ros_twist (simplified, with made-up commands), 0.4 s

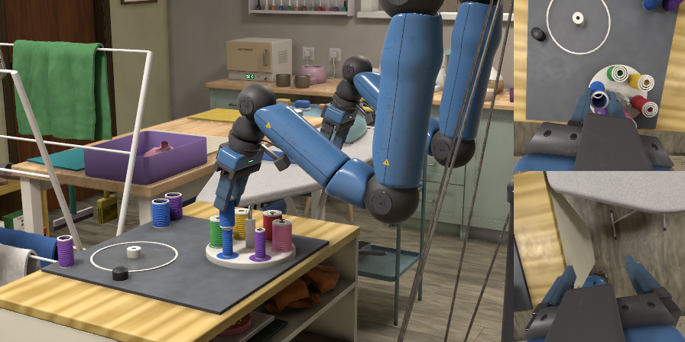R 474 -312 143, 35 -1 -94, -1 -100 0, 94. L 464 195 139, 34 -3 -94, -9 -100 0, 31. Base. Camera -383 1543 604, 48 -84 -24, -87 -50 -1

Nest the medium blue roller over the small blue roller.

right_twist: {linear: {x: 0.000, y: 0.000, z: 0.000}, angular: {x: 0.00, y: 0.00, z: 0.00}}
right_gripper: {position: 0.094}
left_twist: {linear: {x: 0.001, y: 0.000, z: -0.019}, angular: {x: 0.00, y: 0.00, z: 0.00}}
left_gripper: {position: 0.028}
cmd_vel: {linear: {x: 0.000, y: 0.000}, angular: {z: 0.000}}
